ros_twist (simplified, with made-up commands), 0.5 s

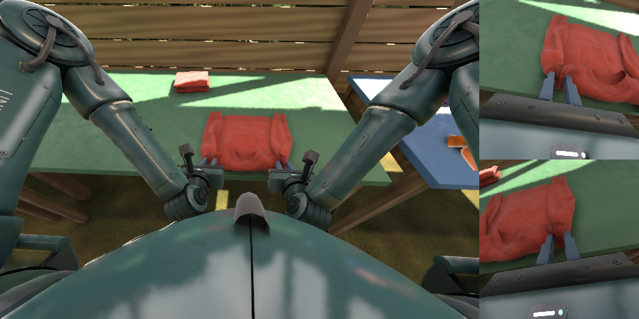R 400 -115 39, 87 1 -48, 0 -100 -1, 20. L 403 112 37, 87 0 -50, 0 -100 0, 19. Base. Head 3 52. Camera 105 4 434, 62 3 -78, 5 -100 0

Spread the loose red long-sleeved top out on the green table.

right_twist: {linear: {x: -0.002, y: -0.009, z: 0.002}, angular: {x: 0.00, y: 0.19, z: 0.00}}
right_gripper: {position: 0.034}
left_twist: {linear: {x: -0.002, y: 0.009, z: 0.002}, angular: {x: 0.01, y: 0.20, z: 0.00}}
left_gripper: {position: 0.034}
cmd_vel: {linear: {x: 0.000, y: 0.000}, angular: {z: 0.000}}
head: {pan: 0.00, tilt: 0.00}
